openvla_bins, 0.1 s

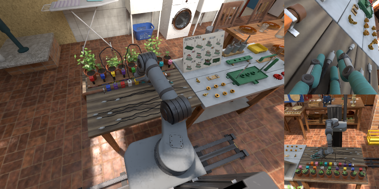R 232 -87 1007, 84 16 52, 50 -59 -63, 30. Base. Head -17 54. Camera 790, 0 -59 -81

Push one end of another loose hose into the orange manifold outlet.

132 125 119 144 126 135 42 128 128 128 128 128
